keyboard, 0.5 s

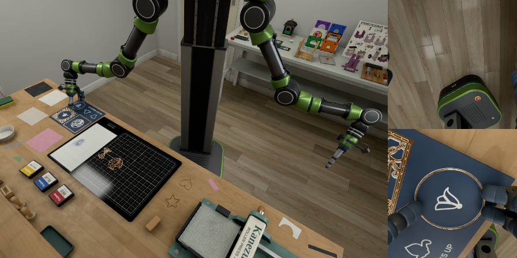R -691 889 1058, 0 100 0, 7 0 100, 58, tips 0 -38 135, 12 36 136, -12 37 136. L 723 810 631, 1 100 -1, -75 0 -66, 126, tips 0 75 145, 12 -74 147, -12 -74 147. Base. Camera 898, 3 71 70, 100 -4 0

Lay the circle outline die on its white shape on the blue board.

R> r9 z4 thumb 0 -13 5 index 0 9 4 middle 0 9 4
